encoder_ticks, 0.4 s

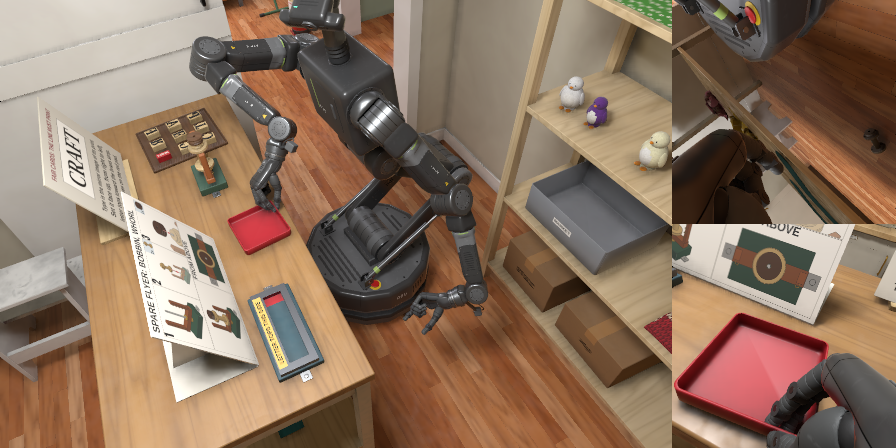R joints 118 1 -110 120 50 -69 142, 382 145 840, 0 41 -91, 100 0 0, 0, tips 15 39 124, 23 51 125, 7 51 123, -10 41 58, -21 39 53. L joints -23 24 29 37 133 -78 118, 115 495 438, 94 21 -27, -10 93 37, 52, tips 15 -1 125, 15 -92 126, 6 -44 74, -10 -41 66, -21 -39 59. Torso joints 175. Base. Camera 631 1116 1852, -27 -60 -75, -87 49 -8
3396,2054,797,3411,2622,1266,3669,0,15,39,124,23,51,125,7,51,123,-10,41,58,-21,39,53,1784,2326,2372,2468,3558,1160,3391,52,15,-1,125,15,-92,126,6,-44,74,-10,-41,66,-21,-39,59,175,0,0,2048

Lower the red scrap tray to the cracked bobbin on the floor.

3437,2073,843,3415,2689,1263,3629,0,18,66,112,19,37,118,5,41,118,-10,41,56,-21,41,51,1784,2326,2373,2469,3558,1160,3392,52,15,-1,125,15,-92,126,6,-43,74,-10,-41,66,-21,-39,60,175,0,0,2048
